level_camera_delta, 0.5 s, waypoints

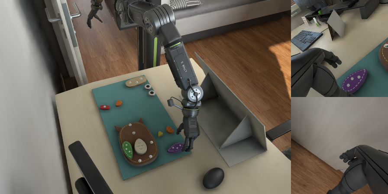R -383 883 1570, 27 96 8, -90 28 -34, 81, tips 13 -10 103, 18 89 104, 3 90 105, -11 90 102, -24 88 86. L 147 767 461, -24 97 -6, -23 0 97, 67, tips 13 0 105, 20 -79 105, 5 -79 105, -8 -34 55, -18 -33 50. Base. Camera 1571, 0 74 67, 100 0 0

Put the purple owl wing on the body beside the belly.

R500500500 L499539500500500499465t500482500i500518500m500517500r500500500l500500499
